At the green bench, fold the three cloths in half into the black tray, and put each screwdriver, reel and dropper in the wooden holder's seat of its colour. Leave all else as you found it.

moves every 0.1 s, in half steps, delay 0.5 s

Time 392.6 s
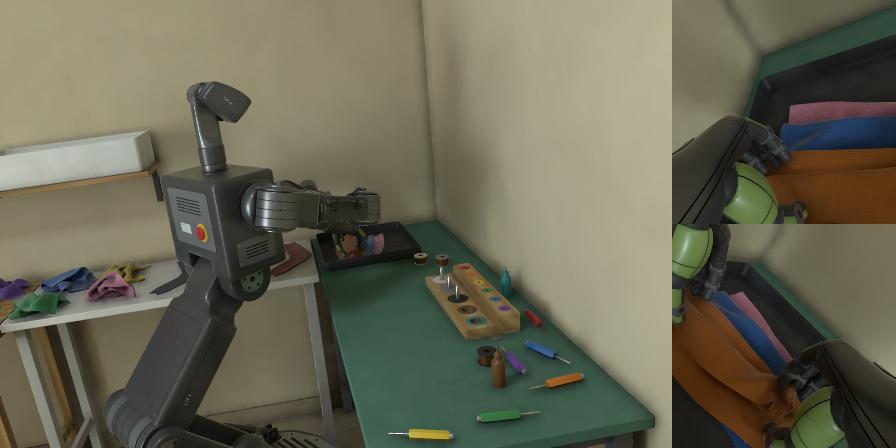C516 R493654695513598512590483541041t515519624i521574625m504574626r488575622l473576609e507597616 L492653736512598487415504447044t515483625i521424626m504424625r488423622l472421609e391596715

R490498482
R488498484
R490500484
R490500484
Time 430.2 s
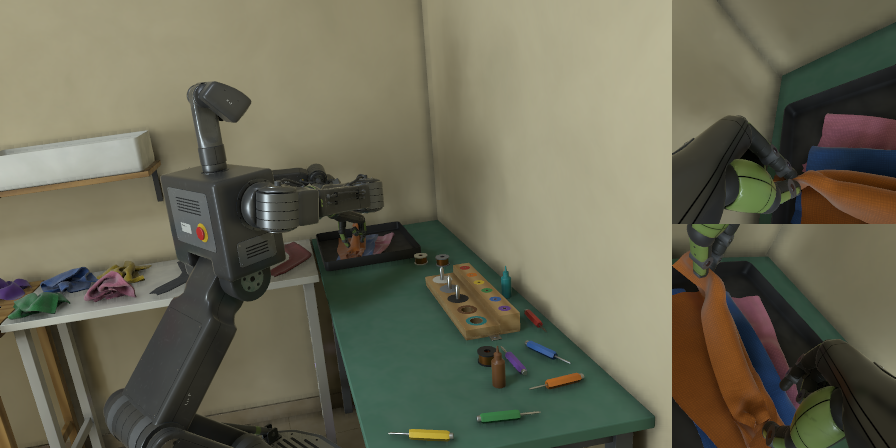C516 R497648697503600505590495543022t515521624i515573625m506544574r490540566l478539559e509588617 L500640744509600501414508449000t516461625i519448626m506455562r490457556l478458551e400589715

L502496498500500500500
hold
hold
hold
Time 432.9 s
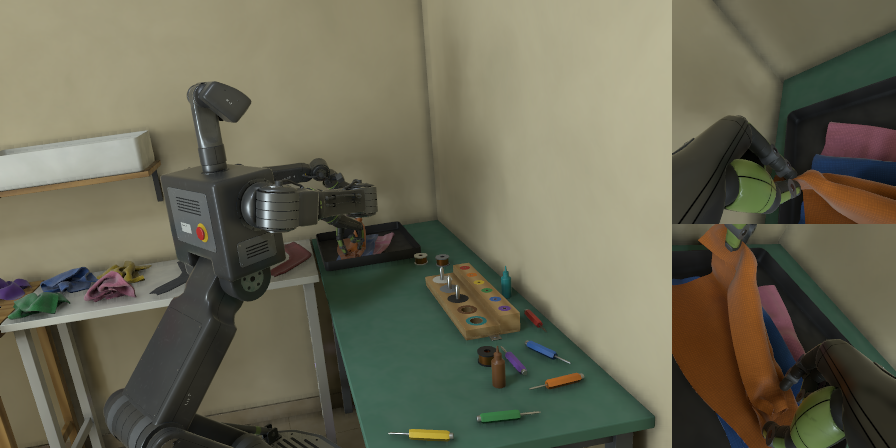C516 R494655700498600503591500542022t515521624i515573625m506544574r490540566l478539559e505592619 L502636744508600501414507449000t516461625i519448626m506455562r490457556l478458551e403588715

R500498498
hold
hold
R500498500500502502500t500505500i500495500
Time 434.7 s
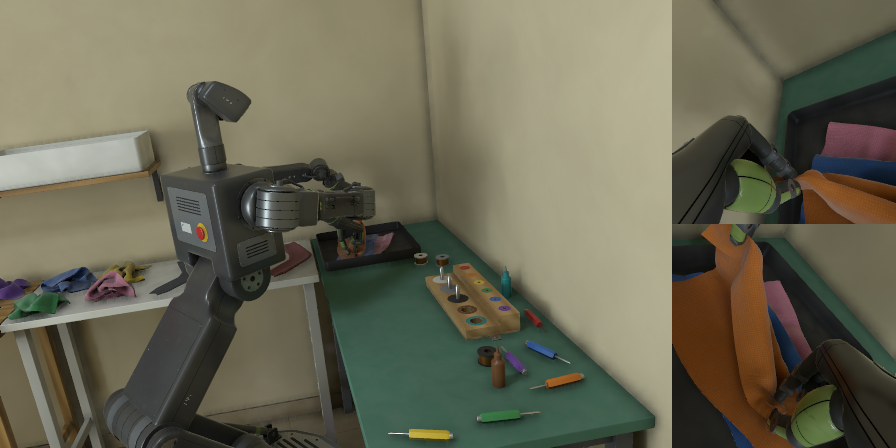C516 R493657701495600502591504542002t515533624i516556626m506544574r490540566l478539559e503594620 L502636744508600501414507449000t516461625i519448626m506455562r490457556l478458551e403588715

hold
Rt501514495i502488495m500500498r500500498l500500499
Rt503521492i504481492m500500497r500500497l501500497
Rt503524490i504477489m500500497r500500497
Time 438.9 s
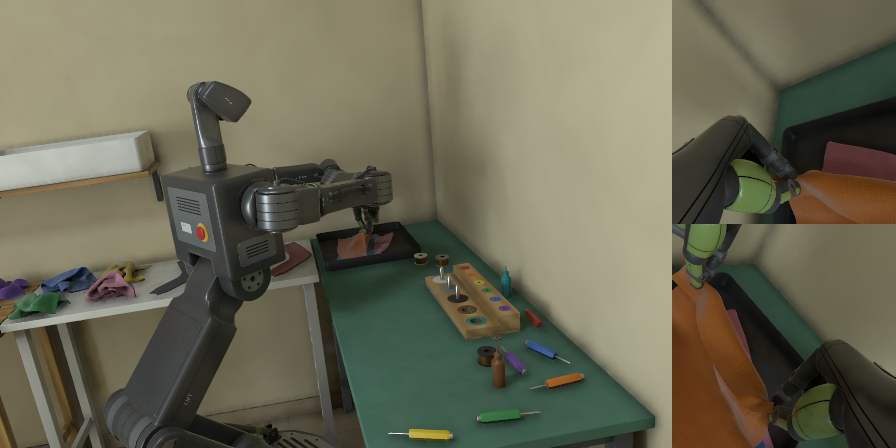C516 R511639696502600504589497545000t515537625i517551626m506545563r490543556l478542551e516583611 L513638744509600501414509449000t516461625i519448626m506455562r490457556l478458551e414589711

R500496498
hold
hold
hold
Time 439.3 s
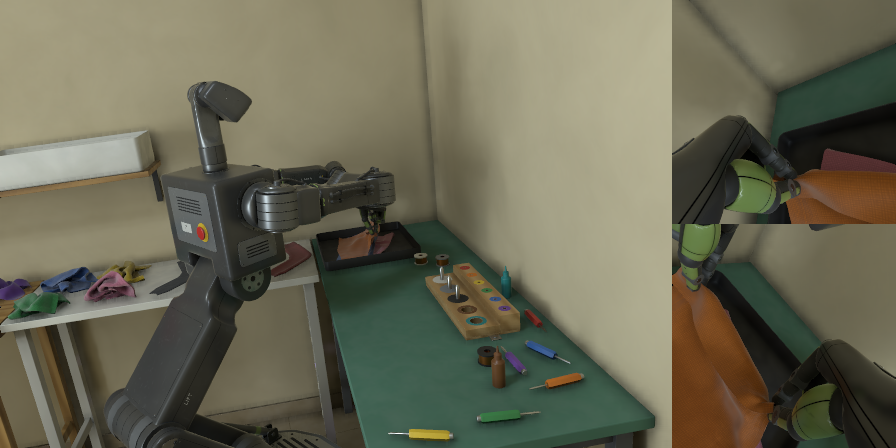C516 R514640696501600505589496545000t515537625i517551626m506545563r490543556l478542551e516583610 L516640744509600501414509449000t516461625i519448626m506455562r490457556l478458551e418589710

hold
hold
hold
R496498498 L494498498
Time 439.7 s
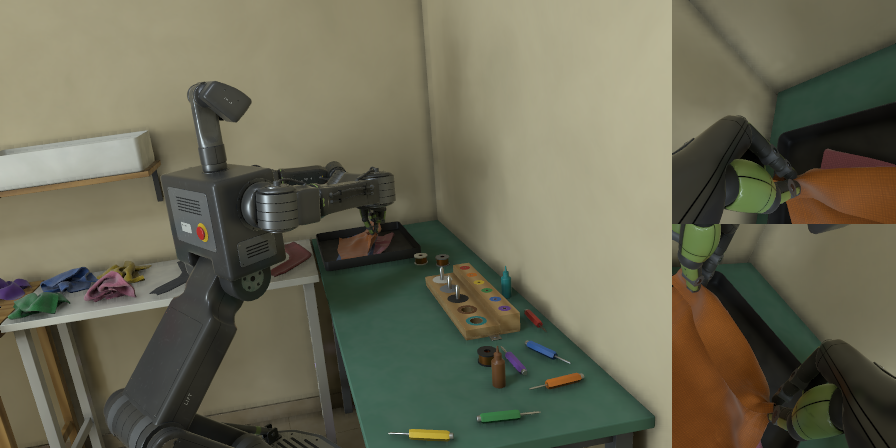C516 R514640696502600505589496545000t515537625i517551626m506545563r490543556l478542551e517583610 L516640744510600501414509449000t516461625i519448626m506455562r490457556l478458551e418589709

R492500498 L490498498
R484502496 L482500496
R476502496 L474500496
R470502496 L468502496
R470504496 L466504498500500502500
R470506496e488516510 L464504498
R468508496 L464504496
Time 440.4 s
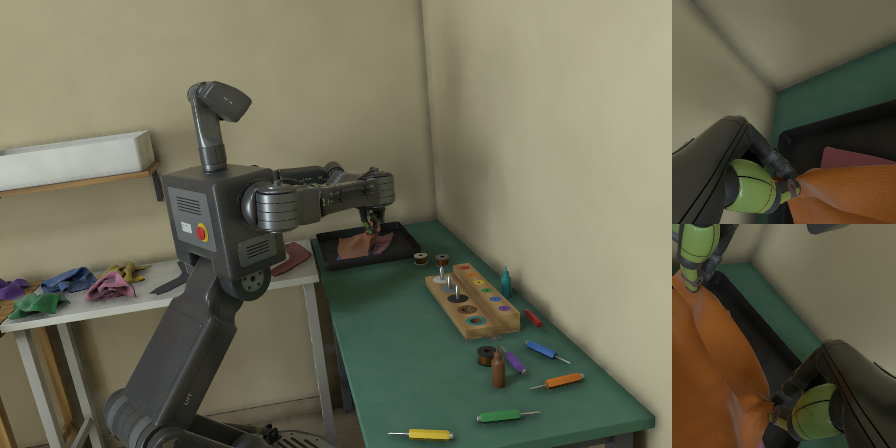C516 R513640696502600505589496545000t515537625i517551626m506545563r490543556l478542551e516584611 L515640744510600502414509449000t516461625i519448626m506455562r490457556l478458551e417589710

R466508494 L466506496
R468508496 L466508496
R470508496 L468508496
R474506496 L474506496
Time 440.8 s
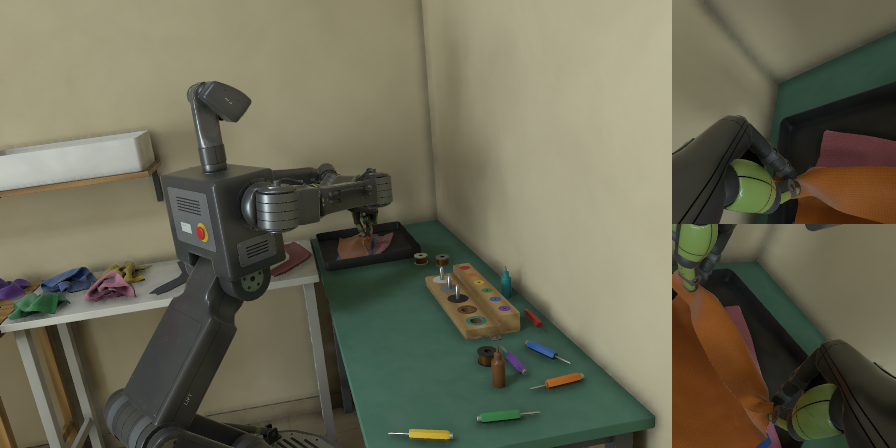C516 R507641696502600505589496545000t515537625i517551626m506545563r490543556l478542551e515584612 L508641744509600502414508449000t516461625i519448626m506455562r490457556l478458551e410590713

R482504496 L482502496
R490502496 L490500496
hold
L498498498
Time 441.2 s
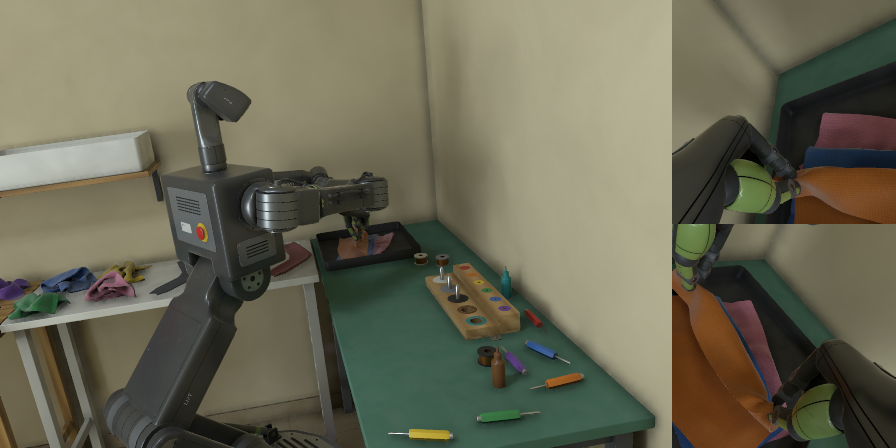C516 R500643696502600505589496545000t515537625i517551626m506545563r490543556l478542551e512587614 L500643744509600502414508449000t516461625i519448626m506455562r490457556l478458551e402591715

hold
hold
R502494498 L504494496
R508490498 L510488496
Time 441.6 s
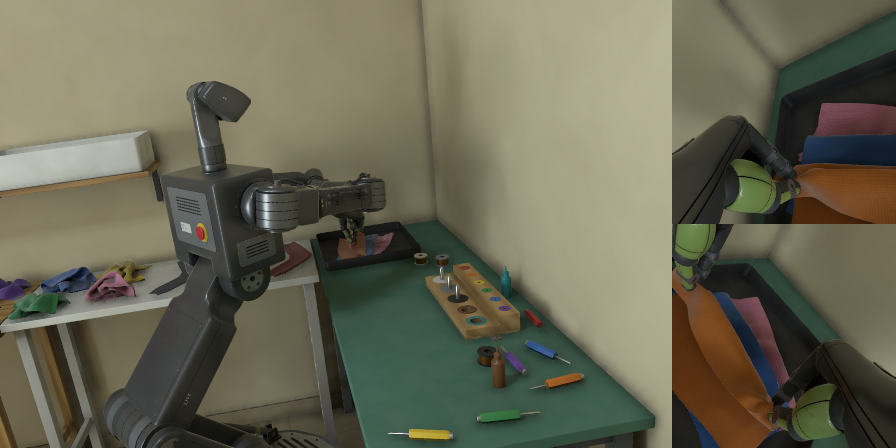C516 R496644695502600505589496545000t515537625i517551626m506545563r490543556l478542551e511588615 L497644744509600501414508449000t516461625i519448626m506455562r490457556l478458551e397591716

R516482498 L518480498
R522476498 L524476498
R528470500500500500500 L532470498
R532466500 L536466498500500498500
R532468498 L538466498
R534470498 L538470498
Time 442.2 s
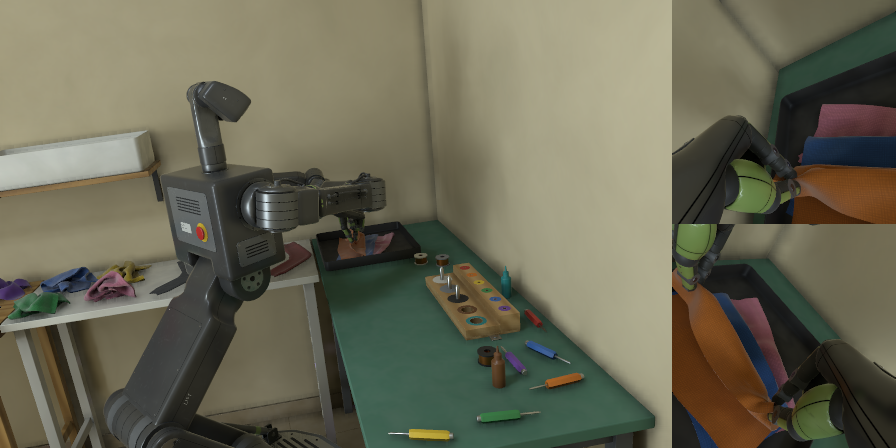C516 R497644695502600505589496545000t515537625i517551626m506545563r490543556l478542551e511587615 L497644744509600501414508449000t516461625i519448626m506455562r490457556l478458551e398591715

R536474500 L540474498
R538478500 L544478498
R540484500 L544486500
R538492500 L542494500
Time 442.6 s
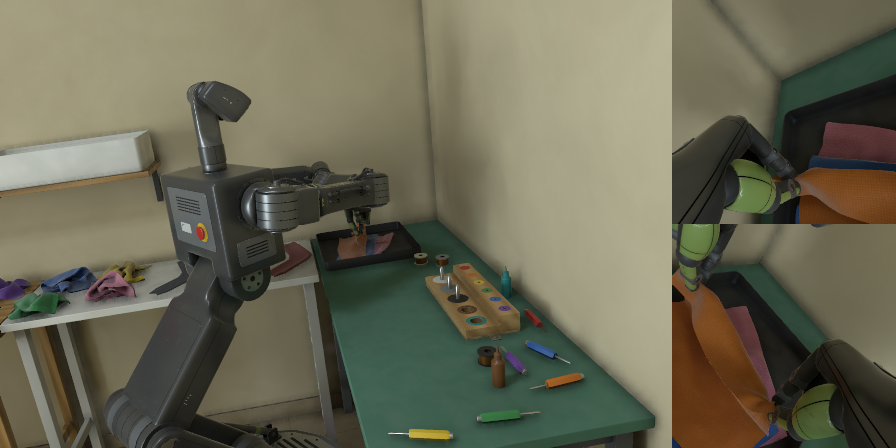C516 R503638696501600505589497545000t515537625i517551626m506545563r490543556l478542551e513584613 L504638744509600501414508449000t516461625i519448626m506455562r490457556l478458551e405588714

R534506498 L534506498
R530516498 L526516498
R522524498 L518522498
R514524498 L510524496
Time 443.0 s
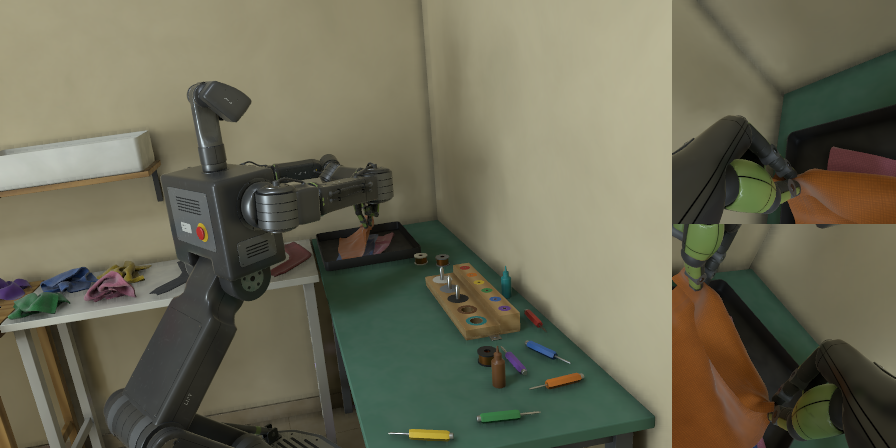C516 R511633696502600505589497545000t515537625i517551626m506545563r490543556l478542551e516581611 L513633744509600501414509449000t516461625i519448626m506455562r490457556l478458551e414586712

R506518498 L504520496
R502512498 L498512498
L498504498
hold
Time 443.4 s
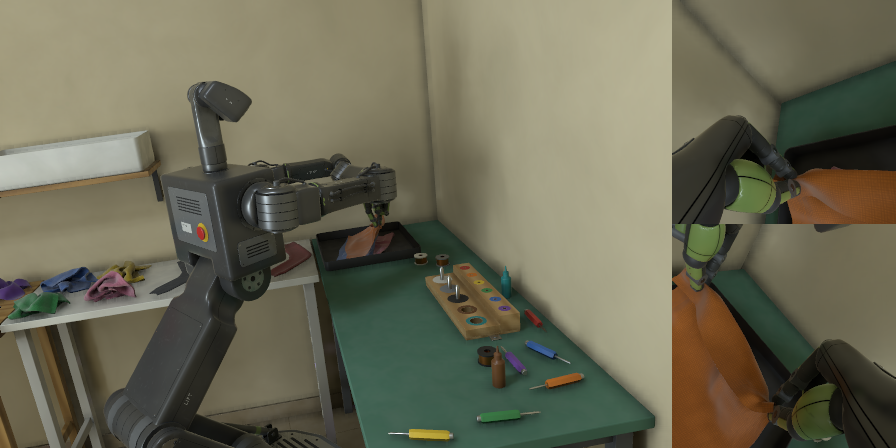C516 R519634697501600505589497545000t515537625i517551626m506545563r490543556l478542551e518581609 L521634745509600501414509449000t516461625i519448626m506455562r490457556l478458551e424586707

hold
hold
hold
R496500498 L496498496
